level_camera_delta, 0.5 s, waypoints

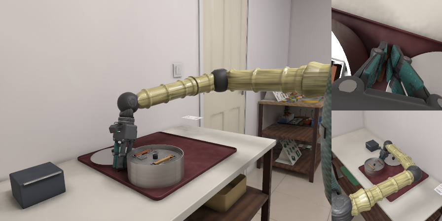R -180 330 779, -13 95 -29, -74 10 66, 11. Base. Camera 361, -1 17 99, 100 4 0

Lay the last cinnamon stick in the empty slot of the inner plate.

R499489500500500500498 B500500500
